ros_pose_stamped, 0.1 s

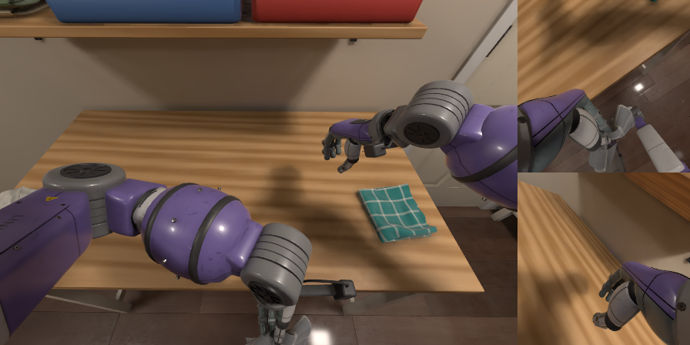R 490 -180 942, 0 0 -100, 91 42 0, 29, tips 15 25 124, 21 69 125, 4 69 125, -12 69 122. L 174 -36 844, -68 0 -73, -73 1 68, 0, tips 12 -36 124, 20 -49 125, 3 -51 126, -13 -47 122. Base. Head 0 52. Camera 158 0 1317, 62 0 -78, 0 -100 0
right_pose: {position: {x: 0.4903, y: -0.1800, z: 0.9425}, orientation: {x: -0.540, y: -0.842, z: -0.001, w: 0.000}}
right_gripper: {position: 0.0293}
right_thumb: {thumb_x: 0.0150, thumb_y: 0.0246, thumb_z: 0.1243}
right_index: {index_x: 0.0210, index_y: 0.0689, index_z: 0.1253}
right_middle: {middle_x: 0.0037, middle_y: 0.0689, middle_z: 0.1252}
right_ring: {ring_x: -0.0121, ring_y: 0.0693, ring_z: 0.1215}
left_pose: {position: {x: 0.1745, y: -0.0365, z: 0.8440}, orientation: {x: 0.655, y: -0.661, z: -0.259, w: 0.258}}
left_gripper: {position: 0.0000}
left_thumb: {thumb_x: 0.0124, thumb_y: -0.0363, thumb_z: 0.1244}
left_index: {index_x: 0.0201, index_y: -0.0494, index_z: 0.1253}
left_middle: {middle_x: 0.0027, middle_y: -0.0506, middle_z: 0.1259}
left_ring: {ring_x: -0.0127, ring_y: -0.0473, ring_z: 0.1219}
base: {forward: 0.0000, left: 0.0000, turn_left: 0.000}
head: {pan: 0.001, tilt: 0.899}

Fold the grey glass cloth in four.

right_pose: {position: {x: 0.4905, y: -0.1800, z: 0.9423}, orientation: {x: -0.540, y: -0.842, z: -0.001, w: 0.000}}
right_gripper: {position: 0.0292}
right_thumb: {thumb_x: 0.0150, thumb_y: 0.0248, thumb_z: 0.1237}
right_index: {index_x: 0.0209, index_y: 0.0691, index_z: 0.1252}
right_ring: {ring_x: -0.0121, ring_y: 0.0698, ring_z: 0.1217}
left_pose: {position: {x: 0.1885, y: -0.0364, z: 0.8391}, orientation: {x: 0.655, y: -0.661, z: -0.259, w: 0.258}}
left_thumb: {thumb_x: 0.0190, thumb_y: -0.0663, thumb_z: 0.1110}
left_index: {index_x: 0.0193, index_y: -0.0317, index_z: 0.1175}
left_middle: {middle_x: 0.0044, middle_y: -0.0420, middle_z: 0.1209}
left_ring: {ring_x: -0.0126, ring_y: -0.0477, ring_z: 0.1216}
base: {forward: 0.0000, left: 0.0001, turn_left: 0.000}
